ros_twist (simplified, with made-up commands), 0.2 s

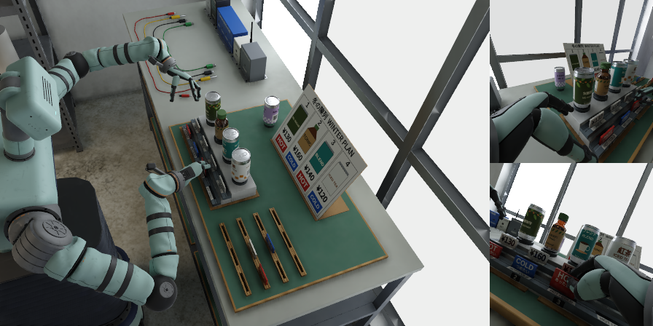R 549 0 47, 41 47 -78, 89 -2 46, 0, tips 17 53 96, 18 64 107, 3 60 105. L 579 273 115, -18 -69 -71, -97 26 0, 74, tips 13 5 105, 18 -80 107, 4 -84 106. Base. Camera 357 -796 1089, 25 58 -78, 93 -35 4

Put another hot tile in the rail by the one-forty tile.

right_twist: {linear: {x: 0.001, y: -0.008, z: -0.017}, angular: {x: 0.38, y: 0.01, z: 0.00}}
right_gripper: {position: 0.000}
right_thumb: {thumb_x: 0.000, thumb_y: 0.000, thumb_z: 0.000}
right_index: {index_x: 0.000, index_y: 0.000, index_z: 0.000}
right_middle: {middle_x: 0.000, middle_y: 0.000, middle_z: 0.000}
left_twist: {linear: {x: 0.000, y: 0.000, z: 0.000}, angular: {x: 0.00, y: 0.00, z: 0.00}}
left_gripper: {position: 0.075}
left_thumb: {thumb_x: 0.000, thumb_y: 0.000, thumb_z: 0.000}
left_index: {index_x: 0.000, index_y: 0.000, index_z: 0.000}
left_middle: {middle_x: 0.000, middle_y: 0.000, middle_z: 0.000}
cmd_vel: {linear: {x: 0.000, y: 0.000}, angular: {z: 0.00}}
